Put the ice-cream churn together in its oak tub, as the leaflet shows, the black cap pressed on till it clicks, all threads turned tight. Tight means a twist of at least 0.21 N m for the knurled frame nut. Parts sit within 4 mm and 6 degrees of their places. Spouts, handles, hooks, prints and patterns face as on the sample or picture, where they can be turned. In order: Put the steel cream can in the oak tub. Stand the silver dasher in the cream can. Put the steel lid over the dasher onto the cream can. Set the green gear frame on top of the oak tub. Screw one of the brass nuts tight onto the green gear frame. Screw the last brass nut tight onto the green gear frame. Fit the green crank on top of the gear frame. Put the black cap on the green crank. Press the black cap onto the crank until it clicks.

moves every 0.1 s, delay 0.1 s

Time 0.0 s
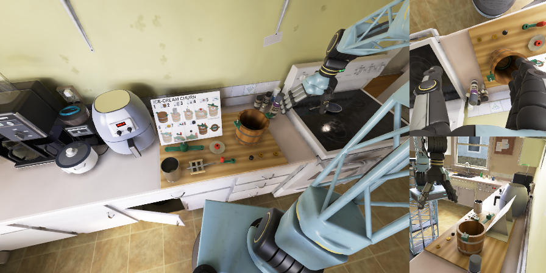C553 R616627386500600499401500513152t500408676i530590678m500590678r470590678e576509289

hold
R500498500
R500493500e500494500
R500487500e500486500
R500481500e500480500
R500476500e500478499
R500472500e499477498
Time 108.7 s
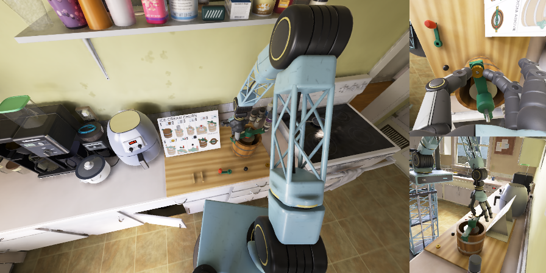C553 R549704404500600503497497600022t500475676i530595676m500521678r470595676e553536341

hold
R499499500500496500500t500507498m500491498
R500499500500490500500t500503499m500496499
R500499500500473500500t500499500m500501500
R500500500499456500500
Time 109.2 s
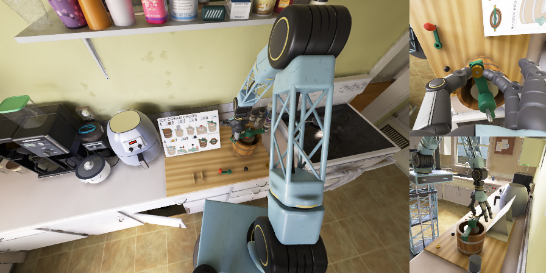C553 R549704404500600504495496600023t500475676i530595676m500521678r470595676e553536340

R501500500499447500500t500499500m500501500
R502501500500445500500t500499500m500501500
R501501500500445500500t500498500m500502500
R500501500500445500500t500497500m500504500
R500500501500445500500i500504498r500504498
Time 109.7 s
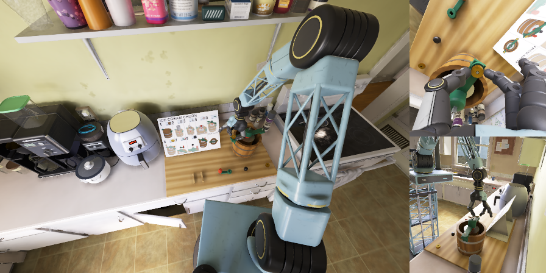C553 R549704404498600502419497558027t500473676i530595676m500524678r470595676e569538341

R501500501500445500500i500515492r500516491
R501500500500446500500i500517491r500522487
R500500500500446500500i500516490r500522486
R500500500500447500500i500516489r500515489
R500500500500448500500i500513490r500509493
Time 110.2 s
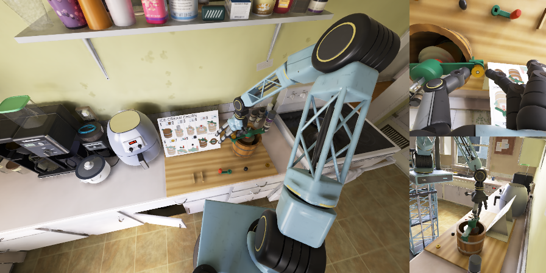C553 R549704404497600499407497464034t500470676i530611668m500527678r470614665e586544342

R500501500500448500500r500505495
R500500500500449500500r500503497
R500500500500449500500i500502498r500501499
R500500500500450500500
R500501500500463500500i500503497r500503497
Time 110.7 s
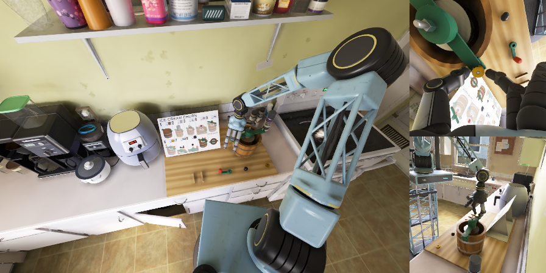C553 R549704404499600497474497403034t500470676i530623659m500527678r470620661e599551343

R499501500500483500500r500504496
hold
hold
Rt500502499i500503498r500504496
R501500500500501500500t500505499m500496500
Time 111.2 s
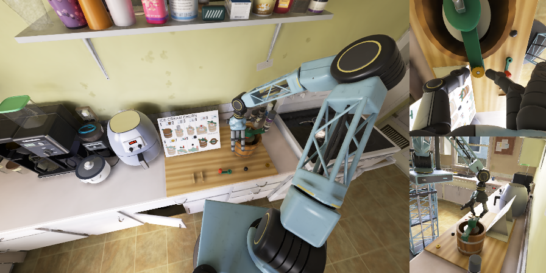C553 R549704404500600496508497400034t500470676i530622659m500527678r470621660e603554344

R500499500500502500500t500506499m500495500
R500499500500503500500t500505500
R500500500500505500500t500505500m500499500
R500500500500507500500t500501500
R500500500500510500500t500502499i500499501m500495498r500504497
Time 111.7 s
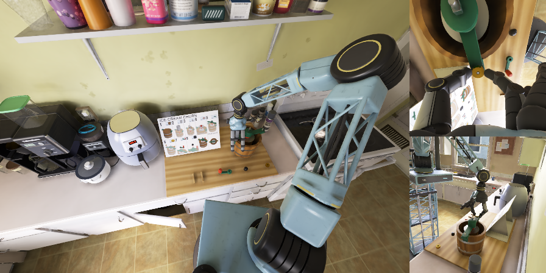C553 R549704404500600497503497400026t500475676i530624657m500524678r470620661e603554344

R500500499500514500500t500504498i500494505m500489497r500501499e497497499
R500500499500521500500t500507498i500493506m500486496r500496503
R500500500500533500500i500492506r500492506
R500500500500545500500t500507498i500492506r500492506
R500500500500551500500i500492506r500492506
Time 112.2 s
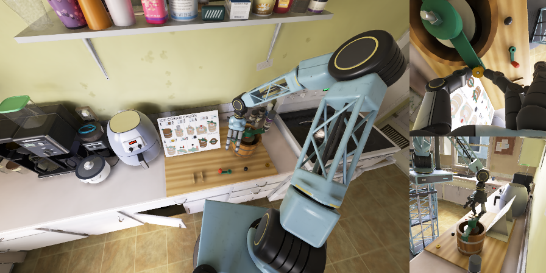C553 R548704404499600497469497405023t500476676i530618662m500523678r470618663e599551343

R500500500500552500500i500492505r500492505
R500499500500552501500i500492505r500492505
R500500500500553501500i500492505r500492505
R500500500500554500500i500492505r500492505
R499500500500554500500i500492505r500492505
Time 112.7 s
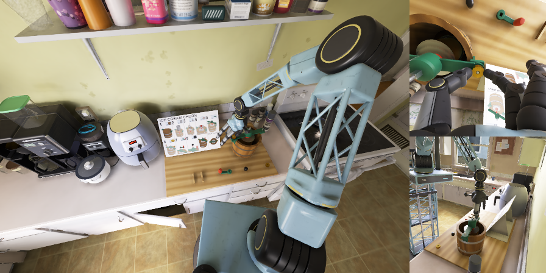C553 R549704404496600499405496469023t500476676i530607670m500523678r470606671e586544342

R499500500500554500500i500491504r500494503
R500500500500554500500
R500500500500554500500
R499500500500555500500i500498501r500498501
R499500500500556500500
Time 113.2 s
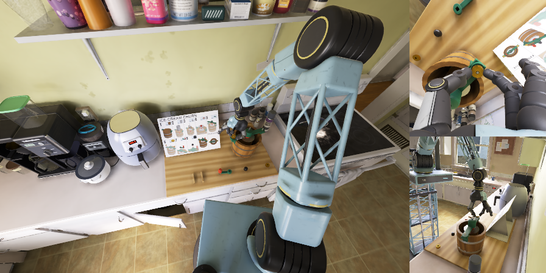C553 R549704404498600502421497562023t500475676i530596675m500522678r470598675e569538341

R499500500500557500500
R499500500500548500500
R499500500500527500500
hold
R500500500
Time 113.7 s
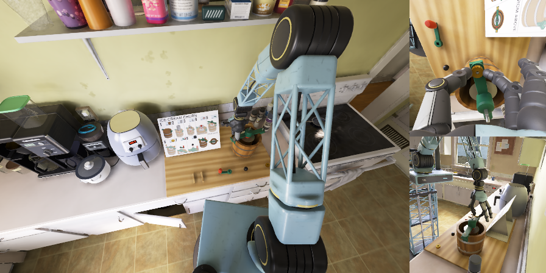C553 R549704404500600503495497600023t500475676i530595676m500522678r470596676e554537341

R500500500500499500500
R500500500500499500500t500505498m500494498
R500499500500496500500t500501500m500499500
R500499500500487500500t500499500m500501500
R500499500500469500500
